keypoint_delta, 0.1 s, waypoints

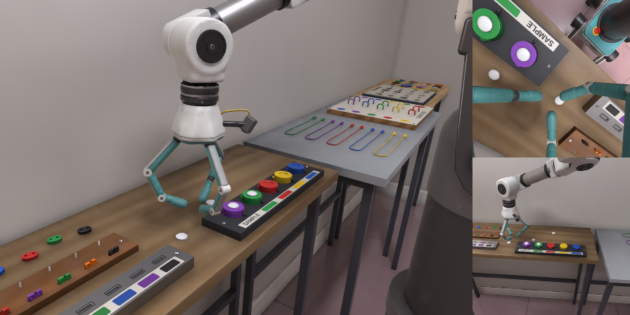R -50 346 607, 0 100 -3, -41 -3 -91, 30, tips 0 -21 167, 18 10 167, -18 11 167. Base. Camera 374, 2 35 93, 100 -6 0

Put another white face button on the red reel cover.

R479519478495500507502499495t500500500i500501500m500500500 B500499500
